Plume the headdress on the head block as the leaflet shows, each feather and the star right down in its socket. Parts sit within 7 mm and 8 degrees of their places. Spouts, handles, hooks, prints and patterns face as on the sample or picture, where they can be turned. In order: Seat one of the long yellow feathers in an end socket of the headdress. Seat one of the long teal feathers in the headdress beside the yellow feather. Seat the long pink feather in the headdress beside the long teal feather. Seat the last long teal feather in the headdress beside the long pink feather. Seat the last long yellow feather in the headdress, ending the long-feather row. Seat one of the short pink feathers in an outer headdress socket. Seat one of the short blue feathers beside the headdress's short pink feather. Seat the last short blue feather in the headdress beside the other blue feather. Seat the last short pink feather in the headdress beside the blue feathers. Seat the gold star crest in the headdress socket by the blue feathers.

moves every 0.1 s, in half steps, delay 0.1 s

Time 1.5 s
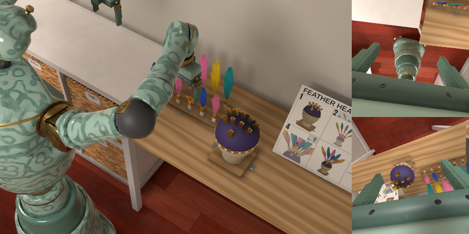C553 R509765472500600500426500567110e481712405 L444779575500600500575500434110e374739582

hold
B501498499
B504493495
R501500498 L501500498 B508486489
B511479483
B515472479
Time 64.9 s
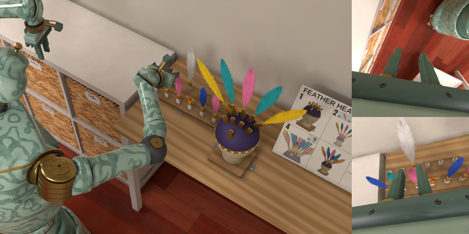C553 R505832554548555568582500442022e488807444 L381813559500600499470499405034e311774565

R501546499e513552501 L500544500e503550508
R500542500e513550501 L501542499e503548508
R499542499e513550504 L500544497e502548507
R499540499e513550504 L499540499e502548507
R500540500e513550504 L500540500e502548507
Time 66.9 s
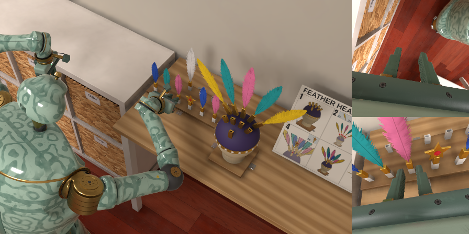C553 R505868553549554568582500442022e500851448 L381850559500600500470500405034e313817572

hold
hold
R507514513
R515526528
R519532535
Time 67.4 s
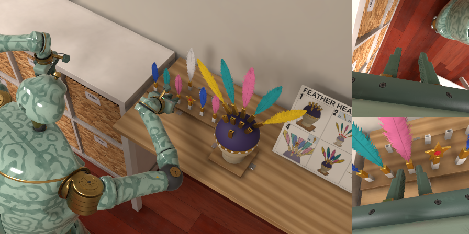C553 R506870555549554568582500442022e499852449 L381850559500600500470500405034e313817572

R520528531
R516520521
R509510511
R501502504
hold
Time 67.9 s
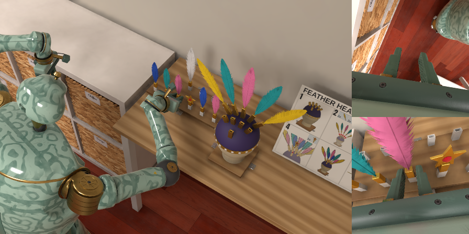C553 R510875561549555568582500442022e497852453 L381850559500600500470500405034e313817572

hold
R500500500500500500478
hold
hold
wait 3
R499488499
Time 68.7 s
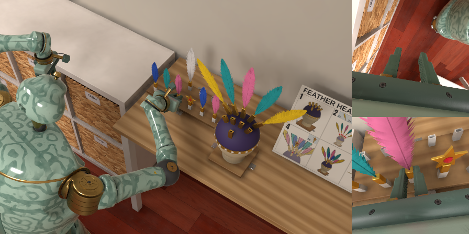C553 R510875561549554568582500442013e497852453 L381850559500600500470500405034e313817572

R499474499
R499454496
R496442490501500501500
R487434468503500506500
R479432441504500507500
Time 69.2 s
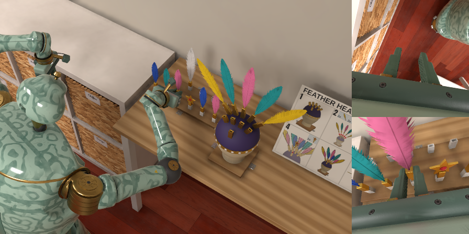C553 R509864559548555569582502442013e500848451 L381850559500600500470500405034e313817572

R486436417506500508500
R497442405506500511500
R510448401507500513500
R521448401506500511500
R529446403506502511500
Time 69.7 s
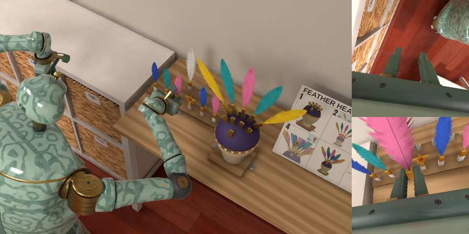C553 R509849535543554573581513443013e508844431 L381850559500600499470500405034e313817572

R538444409506500511500
R548442416509500511500
R558438420509500511500
R561438423507500510500
R562438424506500511500
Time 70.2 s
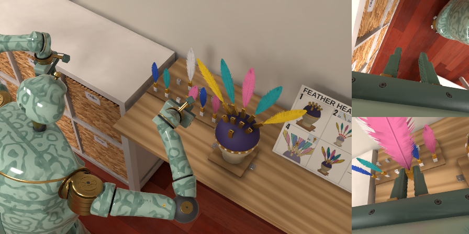C553 R522833513538553576579524444013e511835406 L381850559500600500470500405034e313817572

R565442427506500511500
R568444427507500510500
R572448428507502510500
R577454429509502511500
R581460433509500511500
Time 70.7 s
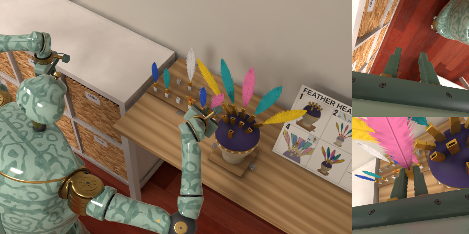C553 R538820496533552579576534445013e509830392 L381850559500600500470500405034e313817572

R585464435507500510500
R589472436507502510500
R591484438507502510500
R590498445506500508500
R584506453506500508500
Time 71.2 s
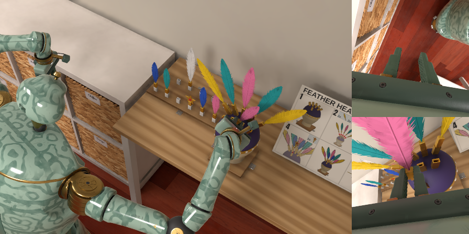C553 R561814479528549583573546449013e507827387 L381850559500600500470500405034e313817572

R566508466506502506500
R545506477503502503500
R521504487 L499500499
hold
hold
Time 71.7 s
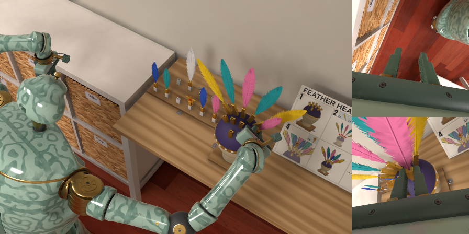C553 R574815472526547584571550450013e509828391 L381850559500600500470500405034e313817572

hold
R505506515501500501500
R509510531
R509512537
R506508528501500499500
R500508517
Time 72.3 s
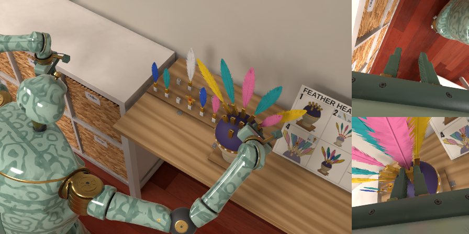C553 R576818478526547584570551450013e510829396 L381850559500600500470500405034e313817572

R494512509
R492516506
R490518504
R489520506
R487526510e496506487
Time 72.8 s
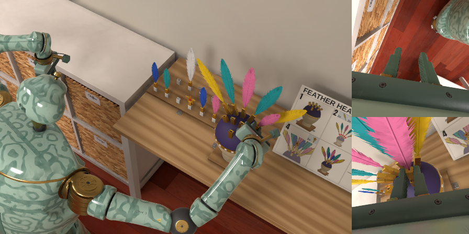C553 R574821480526546585571550450013e509831395 L381850559500600500470500405034e314817572

R486532514
R488532516
R490526513
hold
R497510506
